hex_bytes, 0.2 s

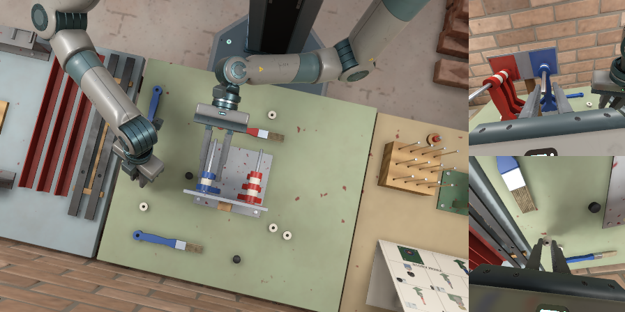R -276 1110 55, -21 92 -33, 79 -4 -61, 22. L -67 966 59, -22 14 -97, -98 0 22, 32. Base. Camera 1166, -1 99 11, 100 1 0

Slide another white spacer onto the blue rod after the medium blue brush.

87780161F6536C86F4FFF7E9800772800800800C02800800800
